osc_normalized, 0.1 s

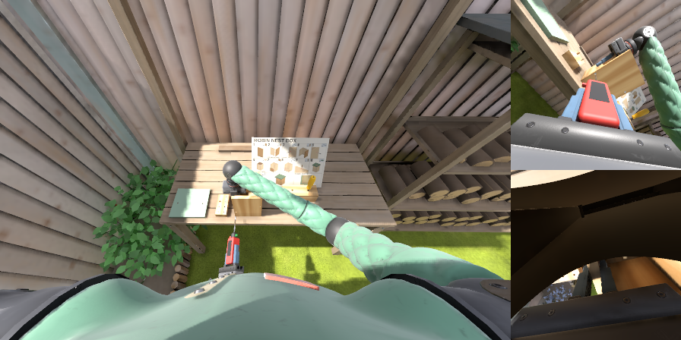R 561 103 846, -15 1 -99, 0 -100 -1, 16. L 324 103 822, 100 0 0, 0 -71 70, 42. Base. Head 0 52. Camera 135 3 1643, 61 0 -79, 0 -100 0

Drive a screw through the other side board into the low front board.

[0.000, 0.000, 0.000, 0.000, 0.000, 0.000, 0.99, -0.056, 0.000, 0.001, 0.000, 0.000, 0.000, 0.42, 0.000, 0.000, 0.000, 0.000, 0.000]
